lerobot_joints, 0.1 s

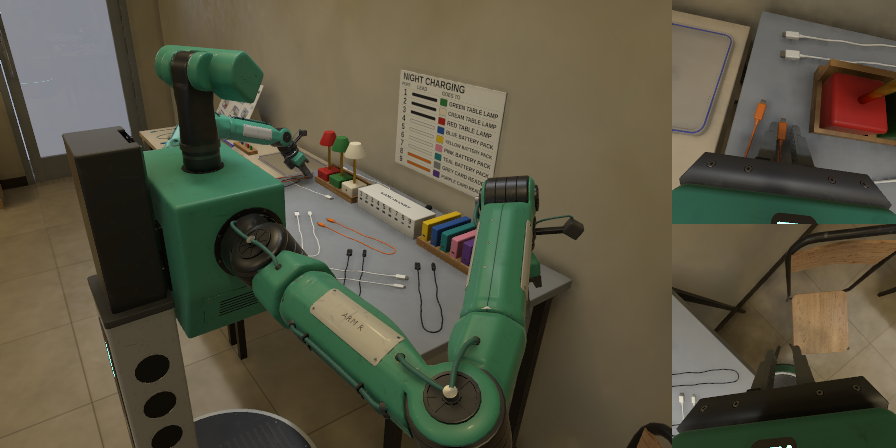R joints 122 90 -101 125 -92 102 -112, 427 -484 217, 21 -14 -97, -57 -82 0, 25. L joints 98 68 -121 59 118 -37 -21, 697 709 20, 57 -1 -82, -1 -100 0, 19. Torso joints 538. Base. Camera -223 -883 723, 49 74 -45, 83 -55 1
{"right_j1.pos": 122.2, "right_j2.pos": 90.3, "right_j3.pos": -100.7, "right_j4.pos": 125.2, "right_j5.pos": -91.5, "right_j6.pos": 102.2, "right_j7.pos": -112.0, "right_grip.pos": 23, "left_j1.pos": 97.5, "left_j2.pos": 67.8, "left_j3.pos": -121.4, "left_j4.pos": 58.6, "left_j5.pos": 118.4, "left_j6.pos": -37.5, "left_j7.pos": -20.8, "left_grip.pos": 17, "t1.pos": 537.6, "forward.pos": 0.0, "left.pos": 0.0, "turn_left.pos": 0.0}

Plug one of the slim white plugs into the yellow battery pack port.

{"right_j1.pos": 122.3, "right_j2.pos": 90.4, "right_j3.pos": -100.7, "right_j4.pos": 125.2, "right_j5.pos": -91.5, "right_j6.pos": 102.2, "right_j7.pos": -112.0, "right_grip.pos": 23, "left_j1.pos": 100.6, "left_j2.pos": 69.4, "left_j3.pos": -121.7, "left_j4.pos": 60.8, "left_j5.pos": 115.5, "left_j6.pos": -39.4, "left_j7.pos": -18.7, "left_grip.pos": 17, "t1.pos": 537.7, "forward.pos": 0.0, "left.pos": 0.0, "turn_left.pos": 0.0}
